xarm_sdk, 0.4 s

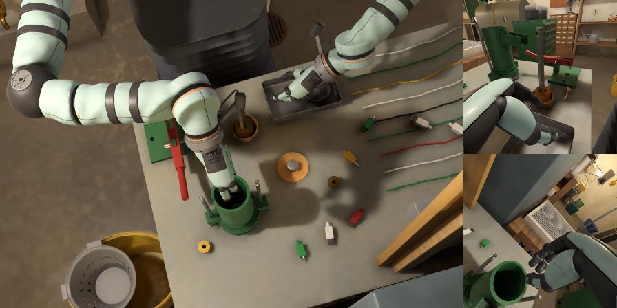R 571 -48 266, 0 0 -100, 100 0 0, 9, tips 13 27 105, 20 48 105, 5 49 105. L 333 122 85, -47 -47 -75, -71 71 -1, 25, tips 13 -13 105, 13 -65 106, 5 -37 62. Base. Camera 879 -21 1303, -33 0 -94, 26 96 -9
right.set_servo_cartesian([571.1, -47.6, 266.3, 179.8, -0.2, 90.0])
right.set_gripper_position(97)
right.move_thumb(13.1, 26.5, 104.6)
right.move_index(20.4, 47.6, 105.4)
right.move_middle(5.5, 49.1, 105.1)
left.set_servo_cartesian([333.1, 122.1, 84.8, -179.4, -41.6, -135.5])
left.set_gripper_position(265)
left.move_thumb(12.8, -13.3, 104.7)
left.move_index(12.6, -65.2, 105.6)
left.move_middle(5.1, -36.7, 61.9)
base.move(0.0, 0.0, 0.0)

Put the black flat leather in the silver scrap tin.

right.set_servo_cartesian([571.0, -47.3, 247.4, 179.8, -0.2, 90.0])
right.set_gripper_position(667)
right.move_thumb(13.0, -1.0, 104.7)
right.move_index(20.2, 79.8, 105.4)
right.move_middle(5.5, 80.1, 105.6)
left.set_servo_cartesian([333.2, 122.0, 84.7, -179.5, -41.6, -135.5])
left.set_gripper_position(266)
left.move_thumb(12.7, -13.2, 104.7)
left.move_index(12.6, -65.7, 105.5)
left.move_middle(5.1, -36.7, 62.7)
base.move(0.1, -0.2, 0.0)
